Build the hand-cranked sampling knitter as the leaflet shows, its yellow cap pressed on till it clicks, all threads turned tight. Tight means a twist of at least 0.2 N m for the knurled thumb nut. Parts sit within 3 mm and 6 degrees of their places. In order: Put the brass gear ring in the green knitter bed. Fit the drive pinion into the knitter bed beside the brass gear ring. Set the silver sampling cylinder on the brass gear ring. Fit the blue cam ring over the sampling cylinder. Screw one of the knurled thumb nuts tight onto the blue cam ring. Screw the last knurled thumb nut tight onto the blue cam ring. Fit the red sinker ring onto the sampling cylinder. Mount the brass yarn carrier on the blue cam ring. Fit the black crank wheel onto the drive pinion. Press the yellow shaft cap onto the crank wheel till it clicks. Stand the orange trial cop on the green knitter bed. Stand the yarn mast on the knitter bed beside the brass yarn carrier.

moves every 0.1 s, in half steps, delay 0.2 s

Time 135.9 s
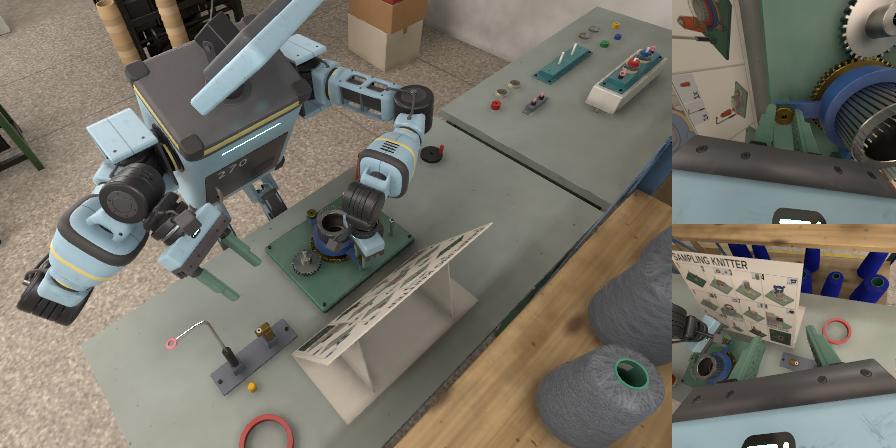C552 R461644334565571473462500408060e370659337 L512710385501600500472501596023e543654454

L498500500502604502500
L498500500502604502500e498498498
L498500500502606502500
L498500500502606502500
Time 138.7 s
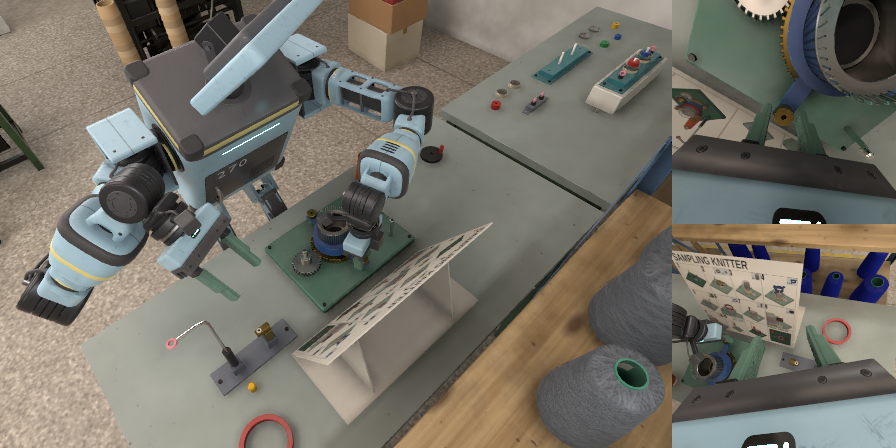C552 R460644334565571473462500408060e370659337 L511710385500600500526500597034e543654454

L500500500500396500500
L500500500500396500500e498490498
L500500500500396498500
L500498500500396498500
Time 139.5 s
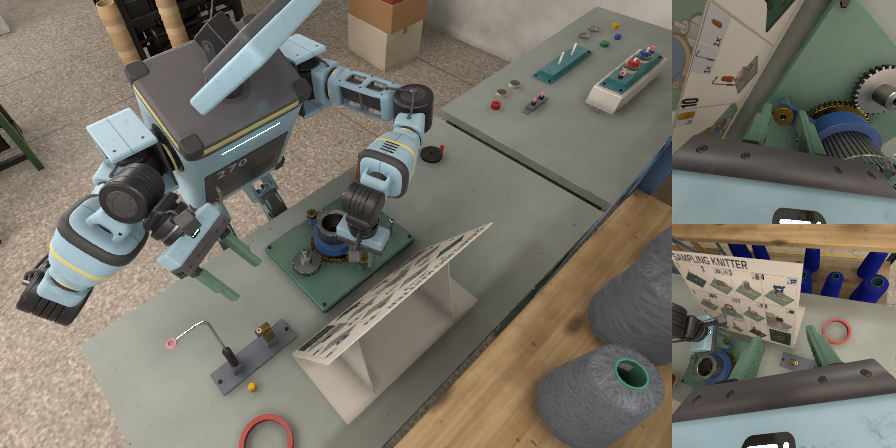C552 R460645334565571473462500408060e370659337 L511710384499600500401499516034e543652454

L500500500500396498500e500490502
L500500500500396498500
L500500500500396498500
L500502500500396500500
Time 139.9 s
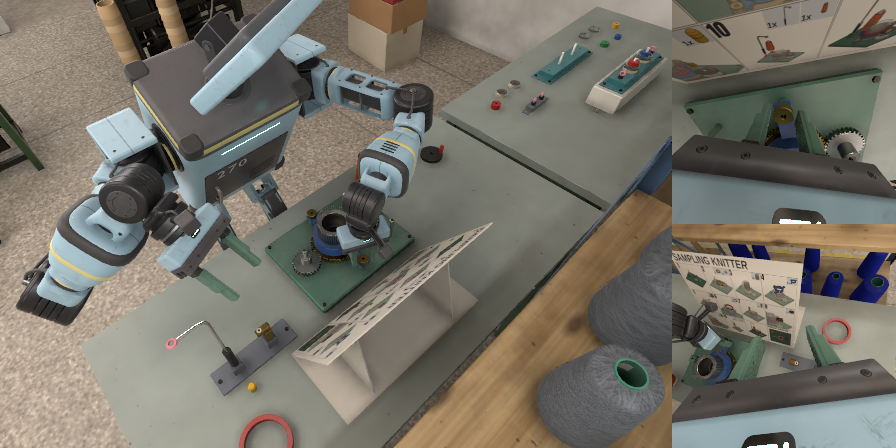C552 R460644334565571473462500408060e370659337 L511710384500600500413500450034e543651454

L500500500498396500500
L502500500500396498500e500488502
L500500500500396498500
L498500500500396500500
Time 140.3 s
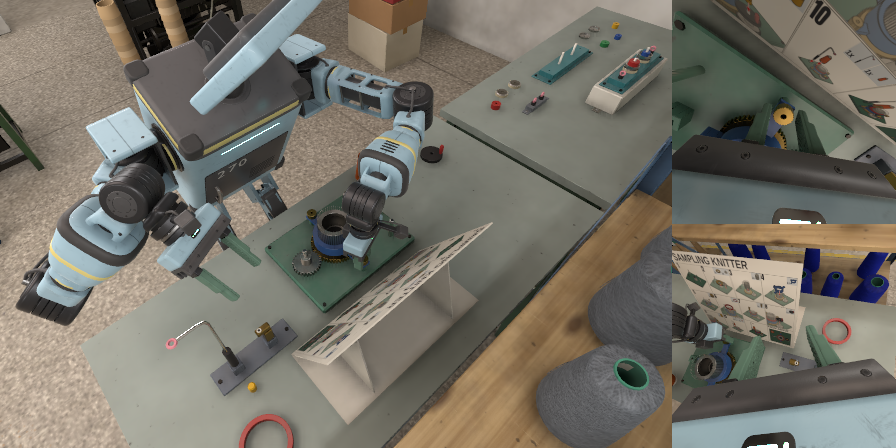C552 R460645333565571473462500408060e370659337 L511710385500600500474500403034e543650454

L500498500500402500500
L502500500500438500500
L500500500
hold
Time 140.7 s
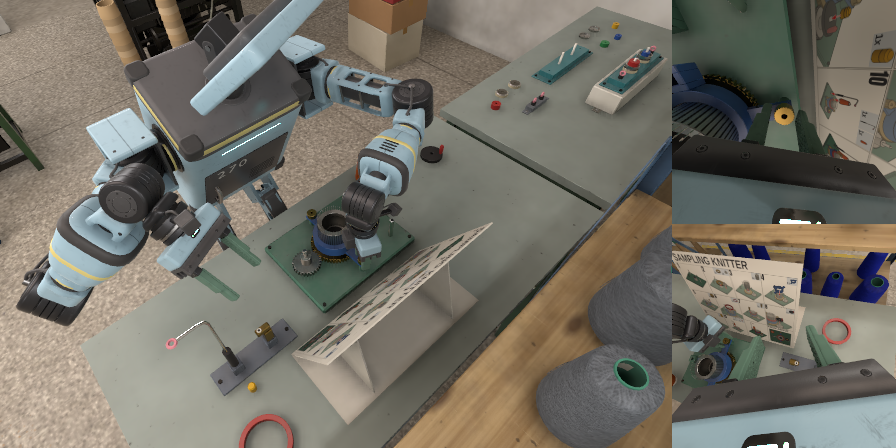C552 R460644334565571473462500408060e370659337 L511710384500600500547500412034e543649454

hold
L500500500500500500466
hold
hold
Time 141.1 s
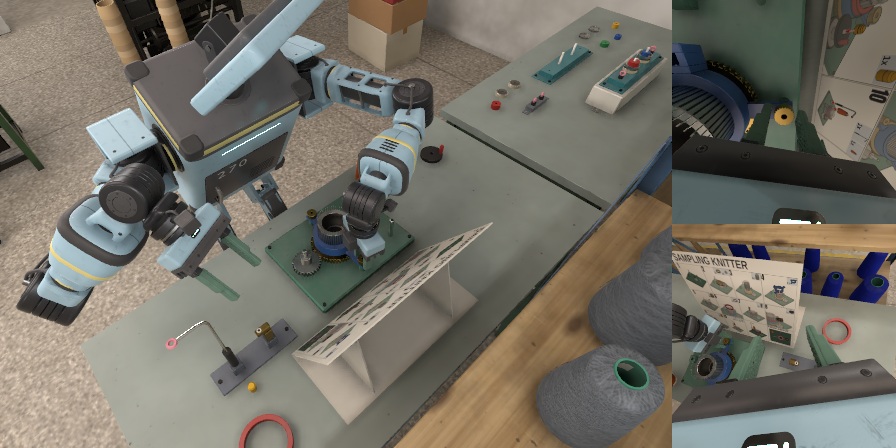C552 R460644334565571473462500408060e370659337 L511710384500600500548500412029e543649454

hold
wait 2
L500500500500524500500
L500500500500566500500
L500500500500596500500
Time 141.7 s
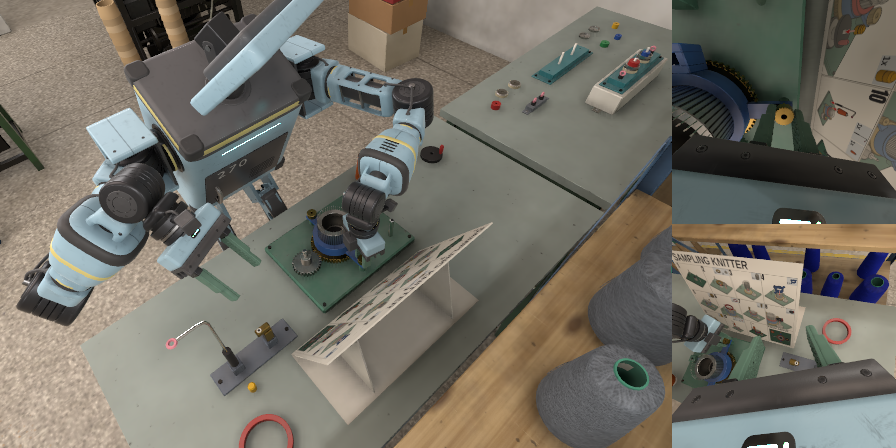C552 R460644334565571473462500408060e370659337 L511710384500600500542500409023e543649454

L500500500500604500500
L500500500500606502500e500500500
L500500500500606502500
L500500500500606500500
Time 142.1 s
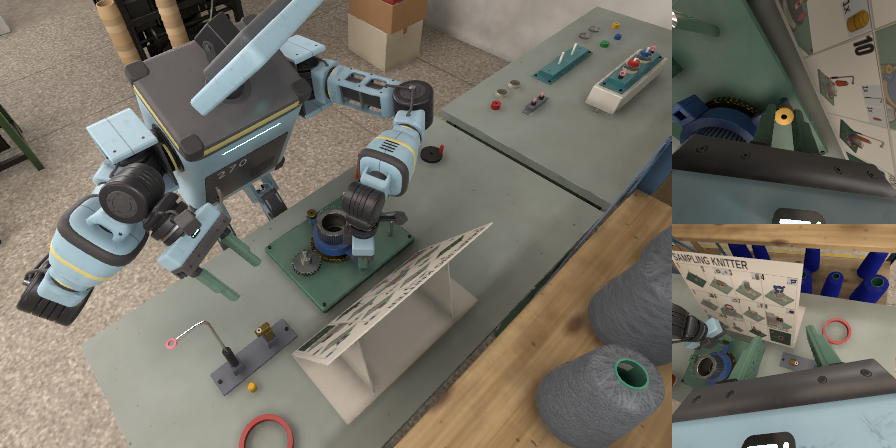C552 R460644334565571473462500408060e370659337 L511710385500600500469500405023e543650454

L500500500500604500500
L500500500502604502500
L500500500502606502500
L500500500500606500500
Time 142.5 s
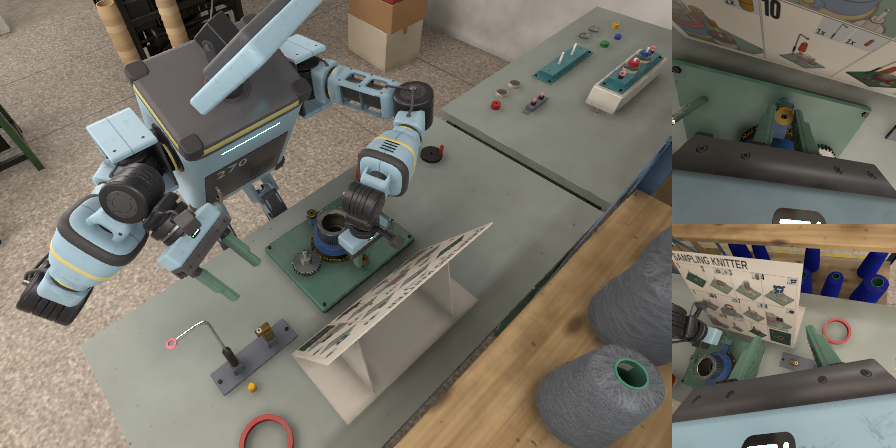C552 R460645334565571473462500408060e370659337 L512710385500600500415500447023e543651454

L500500500500606500500
L498500500500606502500
L498500500500606502500e500498500
L498498500500606502500
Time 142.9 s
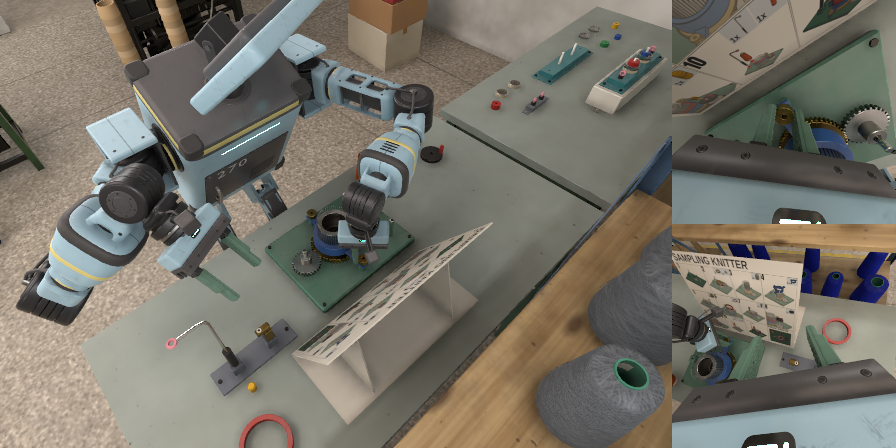C552 R460644334565571473462500408060e370659337 L512710385500600500403500523023e543653454

L498498500500604502500
L498498500502604502500
L498498500502606502500
L498498500502606502500
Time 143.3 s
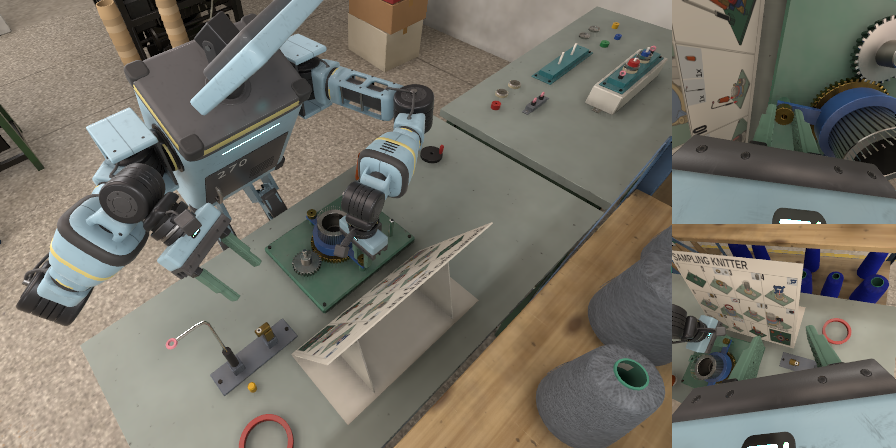C552 R461644333565571473462500408060e370659337 L512710385501600500457501590023e543653454

L498498500502606502500
L498498500502582502500
L498498500502540502500
hold
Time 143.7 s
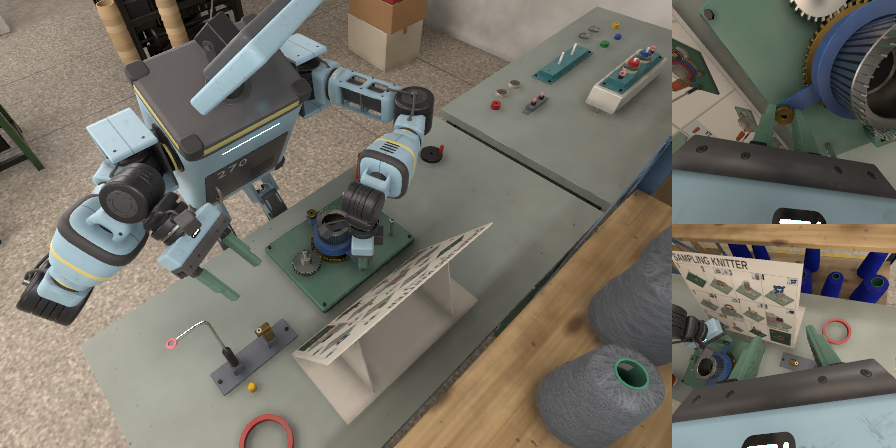C552 R461644334565571473462500408060e370659337 L512710384501600499523501597023e544655454

hold
L498498500500534500500
L498498500500566502500e500494500
L498498500502578502500
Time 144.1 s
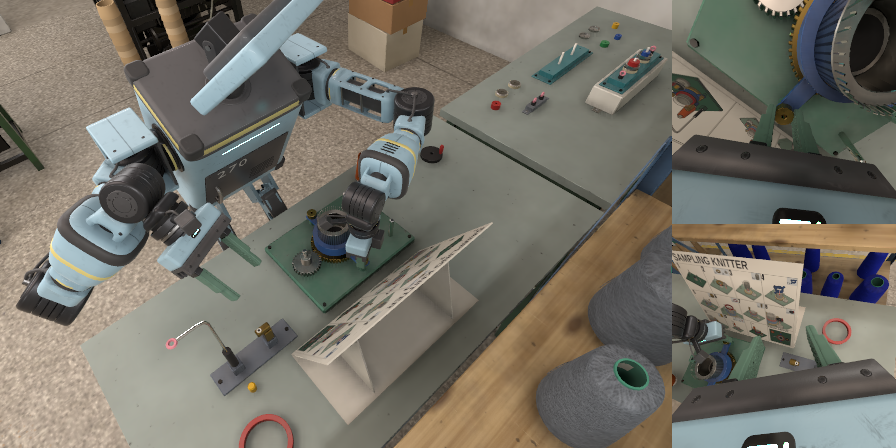C552 R461644334565571473462500408060e370659337 L512710384500600500535500594023e544655454

L498498500500580500500
L498498500500582500500
L498498500500578500500
L500498500500550500500
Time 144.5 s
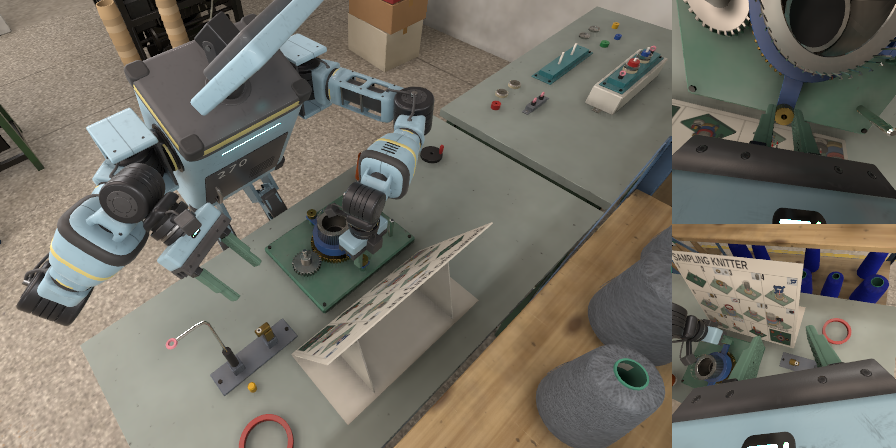C552 R461644334565571473462500408060e370659337 L512710385500600500581500559024e544655454

L500500500500520500500
hold
hold
L498500500500500500513
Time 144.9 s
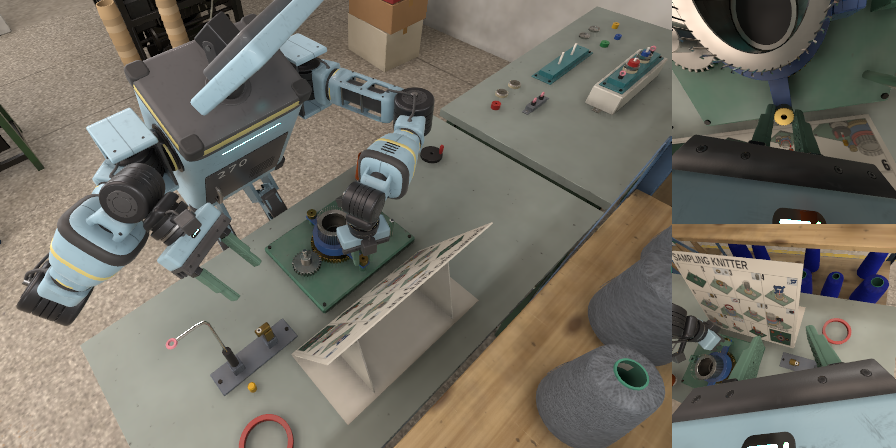C552 R460644334565571473462500408060e370659337 L512710385500600500594500533025e544655454

hold
hold
hold
L502500500500494500500
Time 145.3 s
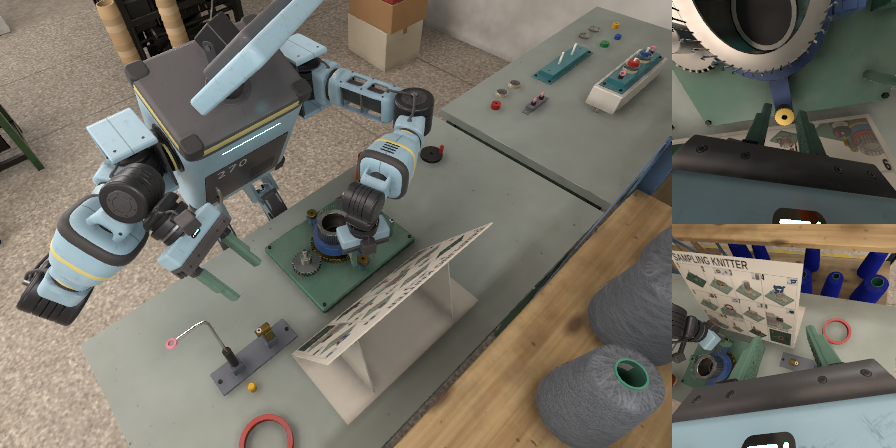C552 R460644333565571473462500408060e370659337 L511710385500600500594500533038e543655454

L502500500500456500500
L500500500500414500500
L500500500500396500500
L500500500500394500500e498492498
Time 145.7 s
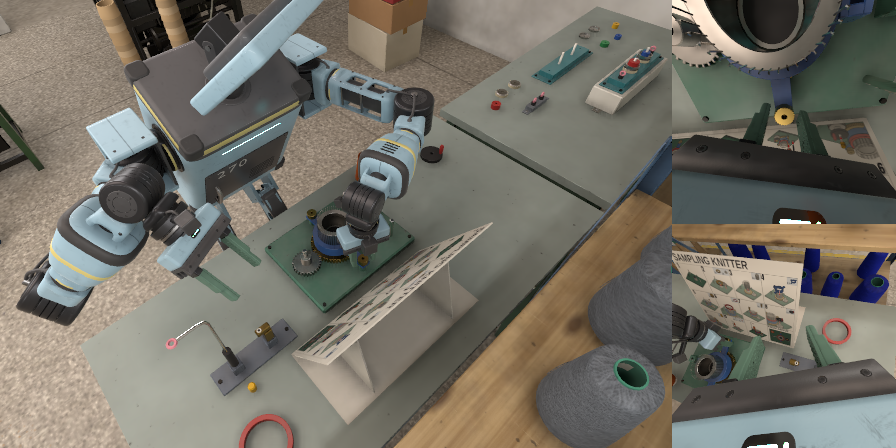C552 R460644334565571473462500408060e370659337 L511710385500600500584500554038e544655454

L500500500500392500500
L500500500500392498500
L500500500500394498500
L500498500500394500500
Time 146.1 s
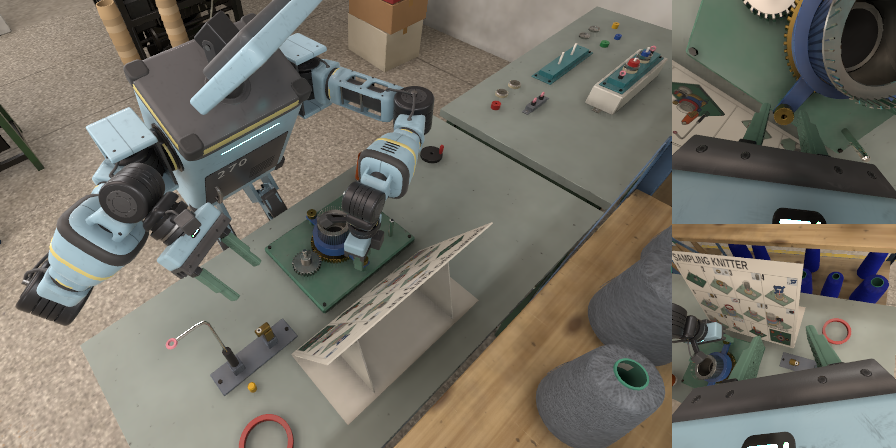C552 R460644334565571473462500408060e370659337 L511710385500600500520500598038e543654454

L500500500500392500500e500492500
L500500500500392498500
L500500500500394498500
L500500500500402500500
